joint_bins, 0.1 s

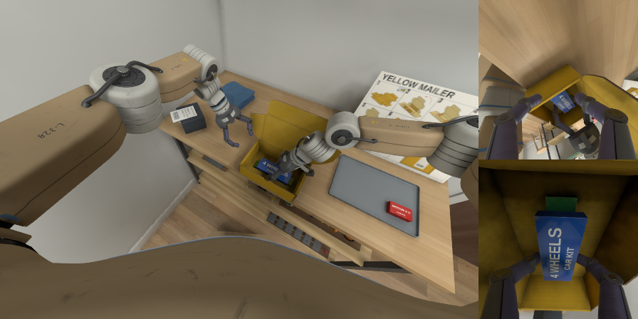R joints 75 27 -101 94 -50 -16 -2, 411 -109 34, 18 33 -93, -88 47 0, 50, tips 0 -33 146, 0 34 146. L joints 85 -8 -105 22 -66 38 -108, 493 24 119, -9 -49 -87, 58 -73 35, 53, tips 0 35 146, 0 -34 147. Torso joints 546. Base. Head 5 57. Camera 89 5 602, 53 5 -84, 8 -100 0

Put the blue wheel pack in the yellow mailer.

134 130 131 135 121 129 135 100 128 125 128 128 132 128 128 128 128 128 128 128 128 107 128 128 128 128 128 128 128 128 128 128 128 128
